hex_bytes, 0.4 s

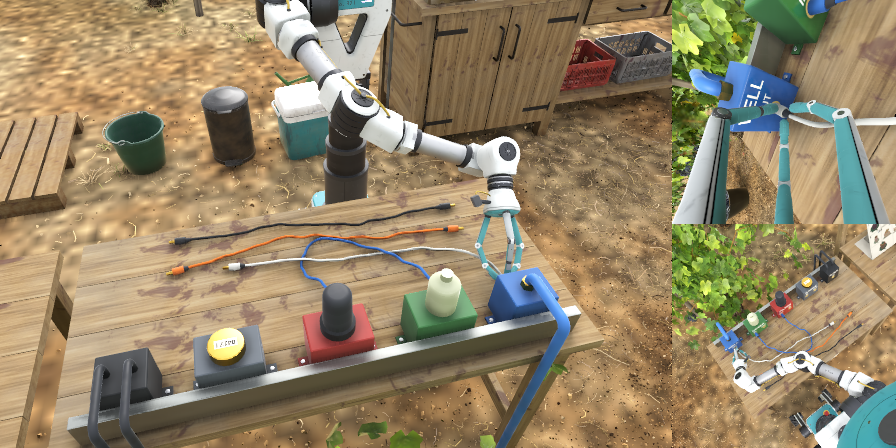R 383 893 747, -1 61 -79, 1 79 61, 20, tips 0 -17 200, 15 8 200, -14 9 199. Base. Camera 1705, -1 69 72, 100 1 0

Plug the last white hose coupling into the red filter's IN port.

A5B7A765F683962927DF18007F27FF80780E8017F3802801800800800
